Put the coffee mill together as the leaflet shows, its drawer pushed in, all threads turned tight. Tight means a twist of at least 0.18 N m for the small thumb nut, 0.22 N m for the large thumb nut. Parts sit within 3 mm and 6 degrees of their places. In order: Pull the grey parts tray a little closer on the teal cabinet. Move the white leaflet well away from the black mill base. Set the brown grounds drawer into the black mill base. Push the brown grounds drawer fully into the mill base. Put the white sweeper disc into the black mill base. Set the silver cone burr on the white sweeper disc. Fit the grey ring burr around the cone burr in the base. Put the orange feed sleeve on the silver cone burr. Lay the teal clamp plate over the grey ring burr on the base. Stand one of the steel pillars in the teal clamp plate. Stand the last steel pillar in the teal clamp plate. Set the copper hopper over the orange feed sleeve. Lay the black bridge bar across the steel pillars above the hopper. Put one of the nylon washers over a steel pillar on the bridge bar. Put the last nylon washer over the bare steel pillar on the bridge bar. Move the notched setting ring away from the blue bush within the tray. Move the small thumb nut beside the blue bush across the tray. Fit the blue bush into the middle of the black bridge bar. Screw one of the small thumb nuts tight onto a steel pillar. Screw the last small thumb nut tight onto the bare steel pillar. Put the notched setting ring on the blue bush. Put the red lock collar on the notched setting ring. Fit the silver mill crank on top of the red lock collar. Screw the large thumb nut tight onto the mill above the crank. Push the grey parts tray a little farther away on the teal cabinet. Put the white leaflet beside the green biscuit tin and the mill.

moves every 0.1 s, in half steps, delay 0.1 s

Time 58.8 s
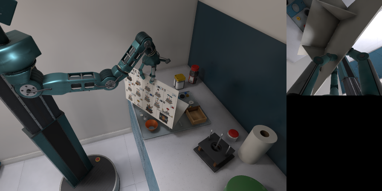C543 R505649451490599488434484427026t500502648i527515654m472516654e453632425

R503498490 B476499536
B483499524
R505500492 B491499512
R507500493 B500499507
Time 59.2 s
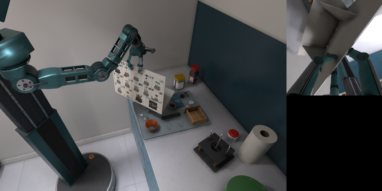C543 R488649473491599487443484420026t500501648i527515654m472516654e440632441

B511500513
R506498494 B521500526
R504500500 B530501540
B538501552
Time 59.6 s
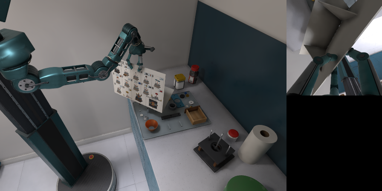C543 R489649476492599487446485417026t500502649i527515654m472516654e442632443

B545502561
B551503568
R501498502 B556504573
B559504576
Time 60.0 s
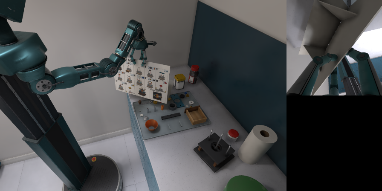C543 R494649493494599486461484409026t500502648i527515654m472516654e453632452

B560504577
B559504576
B556504573
B553504568
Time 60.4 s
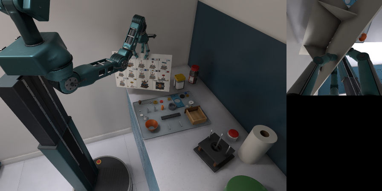C543 R496649514497599485482484403026t500501648i527515654m472516654e465632465

B547503560
B540503550
B531502540
R496496496 B522502527
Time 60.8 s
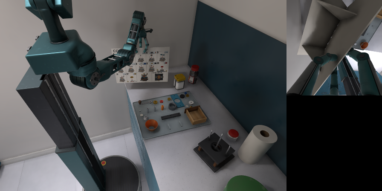C543 R494649533500599484501484401026t500502648i527515654m472516654e472632478

B512501513
R497496496
hold
R497494495
